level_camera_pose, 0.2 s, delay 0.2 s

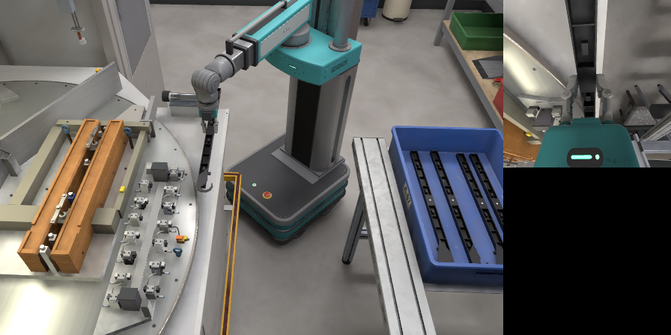R -142 938 1096, 0 100 0, 100 0 -5, 25. Camera 1930, 0 72 70, 100 0 0
R464734524500600500600500495025

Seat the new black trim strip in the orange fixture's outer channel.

R464722524500600500600500495001
